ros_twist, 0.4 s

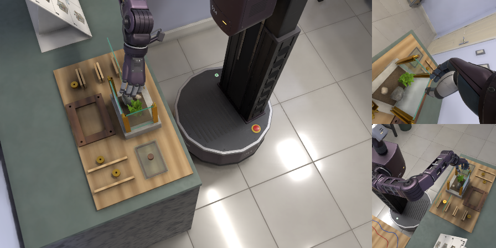R 509 109 1075, 32 -20 -93, 31 95 -9, 22, tips 13 22 105, 18 57 105, 3 57 105, -10 57 102, -23 59 92. Base. Camera 690 669 2066, -23 -34 -91, -85 52 2

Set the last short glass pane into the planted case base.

twist: {linear: {x: -0.063, y: -0.134, z: -0.017}, angular: {x: -0.06, y: -0.04, z: -0.70}}
gripper: {position: 0.022}
thumb: {thumb_x: 0.000, thumb_y: 0.000, thumb_z: 0.000}
index: {index_x: 0.000, index_y: 0.000, index_z: 0.000}
middle: {middle_x: 0.000, middle_y: 0.000, middle_z: 0.000}
ring: {ring_x: 0.000, ring_y: 0.000, ring_z: 0.000}
little: {little_x: 0.000, little_y: 0.000, little_z: 0.000}
cmd_vel: {linear: {x: 0.000, y: 0.000}, angular: {z: 0.000}}
